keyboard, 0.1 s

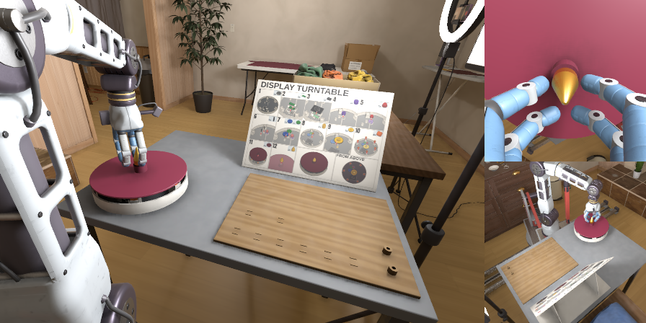R -281 313 567, -3 100 -2, 59 0 -81, 33, tips 18 -24 146, 18 25 146, -18 14 143, -18 -14 143. Base. Camera 1168, 2 48 88, 100 -5 0

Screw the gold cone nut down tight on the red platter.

> d3 s2 q13 index 0 -1 0 middle 0 1 0 ring 0 -1 0
